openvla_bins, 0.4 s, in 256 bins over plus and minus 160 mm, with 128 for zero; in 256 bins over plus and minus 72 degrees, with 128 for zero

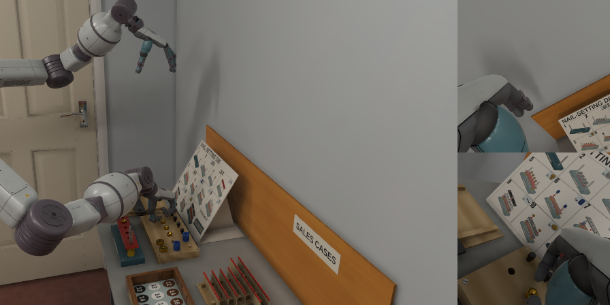R -256 261 1743, -1 93 37, 69 -27 68, 12, tips 24 35 134, 26 81 135, 9 54 93. L -293 -338 1798, -5 94 34, -89 11 -44, 119, tips 22 14 152, 30 -130 154, 6 -130 154. Base. Camera 888, 5 -94 -34

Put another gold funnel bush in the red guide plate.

128 139 132 128 128 128 10 128 131 128 129 123 128 128 128 128 128 128 128 128 128 128 255 128 128 128 128 128 128 128 128 128 128 128 128
